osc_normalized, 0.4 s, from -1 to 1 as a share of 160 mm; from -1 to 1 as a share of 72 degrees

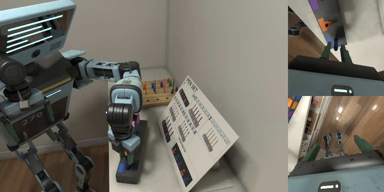R 347 -115 1065, 0 0 -100, 0 -100 0, 110. L 586 62 907, 0 0 -100, 100 0 0, 30. Base. Camera 952 -259 1489, -54 65 -54, 79 62 -4

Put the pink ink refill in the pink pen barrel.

[0.000, 0.000, 0.000, 0.000, 0.000, 0.000, -1.00, -0.071, 0.204, 0.268, 0.000, -0.002, 0.003, 0.54, 0.000, 0.000, 0.000]
